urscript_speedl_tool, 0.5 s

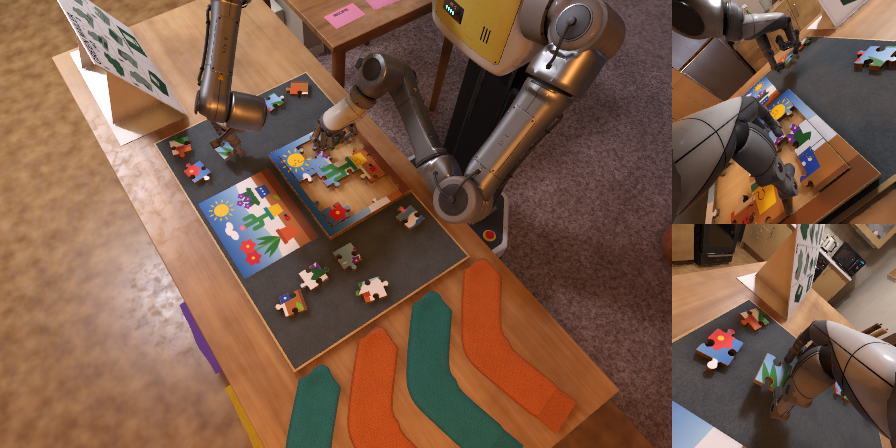R -270 1003 799, -1 100 1, -62 -1 78, 26, tips 15 21 123, 17 78 124, 7 49 68, -11 47 60. L -3 1007 809, 0 100 -1, 90 1 44, 30, tips 15 -19 122, 16 -83 124, 7 -47 80, -11 -43 71. Base. Camera 1896, 0 87 49, 100 0 0

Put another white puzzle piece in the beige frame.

speedl(in_tool([-0.026, -0.059, -0.009, 0.01, 0.09, -0.27]), a=5) # right
rq_move(228) # right
set_thumb([0.000, 0.000, 0.000]) # right
set_index([0.000, 0.000, 0.000]) # right
set_middle([0.000, 0.000, 0.000]) # right
set_ring([0.000, 0.000, 0.000]) # right
speedl(in_tool([-0.267, -0.042, 0.002, -0.01, 0.02, 1.12]), a=5) # left
rq_move(182) # left
set_thumb([0.000, 0.000, 0.000]) # left
set_index([0.000, 0.000, 0.000]) # left
set_middle([0.000, 0.000, 0.000]) # left
set_ring([0.000, 0.000, 0.000]) # left
set_base([0.000, 0.000, 0.000])
